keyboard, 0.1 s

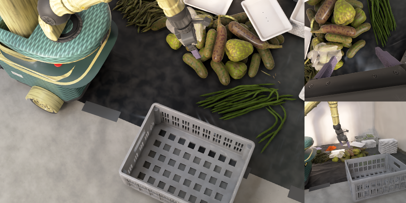R 76 1368 885, 32 95 2, 13 -2 -99, 110. Camera 1578, -6 90 42, 100 7 0

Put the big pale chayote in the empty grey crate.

> d9 w5 k1 e2 l3
